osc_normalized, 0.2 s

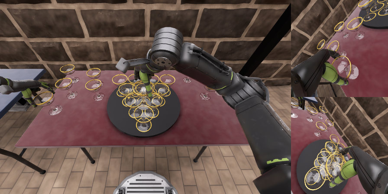R 442 10 234, 1 -2 -100, 90 43 0, 96, tips 15 -13 123, 24 106 124, 6 106 126, -10 41 66, -21 39 59. L 487 532 105, 0 0 -100, -94 34 0, 82, tips 15 0 126, 24 -97 126, 6 -96 126, -10 -40 61, -21 -39 55. Base. Head 0 48. Camera 101 3 545, 67 0 -74, 0 -100 0

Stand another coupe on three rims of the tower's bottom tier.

[0.027, -0.061, 0.124, 0.000, 0.000, 0.000, -1.00, 0.000, 0.000, 0.000, 0.000, 0.000, 0.000, 0.000, 0.000, 0.000, 0.000, 0.000, 0.000, 0.000, 0.000, 0.000, 0.006, -0.069, 0.225, 0.000, 0.000, 0.000, -0.40, 0.000, 0.000, 0.000, 0.000, 0.000, 0.000, 0.000, 0.000, 0.000, 0.000, 0.000, -0.011, -0.004, -0.001, -0.009, 0.000, 0.000, 0.000, 0.000, 0.000]
